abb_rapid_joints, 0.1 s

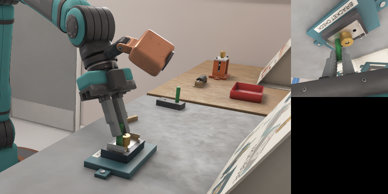R joints 16 11 93 2 46 -2, 847 -214 74, 49 -12 -86, 24 97 1, 12. Camera 1193 -693 307, -50 82 -26, 84 54 8
MoveAbsJ [15.5,10.7,92.9,1.6,45.7,-2.3], vmax, fine, tool0;
g_MoveTo 11.5;

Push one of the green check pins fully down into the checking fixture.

MoveAbsJ [15.5,10.8,92.8,1.7,45.8,-2.3], vmax, fine, tool0;
g_MoveTo 28.5;
